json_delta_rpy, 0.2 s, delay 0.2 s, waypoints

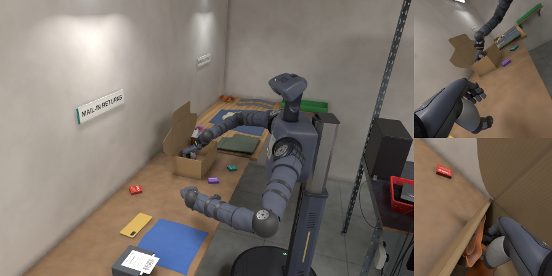R 565 -221 858, 2 0 -100, 99 -14 2, 2, tips 16 28 124, 21 45 124, 6 46 125, -12 47 122, -28 49 109. L 471 200 892, 10 -36 -93, -25 89 -38, 42, tips 15 -18 125, 21 -75 126, 4 -75 125, -12 -76 121, -28 -77 109. Base. Camera 293 1336 1742, 10 -91 -41, -99 -12 3

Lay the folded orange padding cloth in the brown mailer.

{"right": {"position": {"x": 0.8, "y": 7.4, "z": -17.5}, "grip": 0.00, "thumb": {"thumb_x": 2.5, "thumb_y": 29.2, "thumb_z": -11.4}, "index": {"index_x": -2.6, "index_y": -14.1, "index_z": -7.4}, "middle": {"middle_x": -0.4, "middle_y": -7.5, "middle_z": -4.2}, "ring": {"ring_x": 0.0, "ring_y": 0.6, "ring_z": -0.1}, "little": {"little_x": 0.1, "little_y": 0.4, "little_z": 0.0}}, "left": {"position": {"x": -0.3, "y": -0.1, "z": -0.4}, "rotation": {"roll": 0.3, "pitch": 0.0, "yaw": 0.6}, "thumb": {"thumb_x": 0.1, "thumb_y": 0.2, "thumb_z": 0.0}, "index": {"index_x": 0.3, "index_y": 0.2, "index_z": 0.2}, "middle": {"middle_x": 0.0, "middle_y": 0.8, "middle_z": 0.0}, "ring": {"ring_x": 0.1, "ring_y": 0.8, "ring_z": 0.0}, "little": {"little_x": 0.1, "little_y": 0.8, "little_z": 0.0}}}
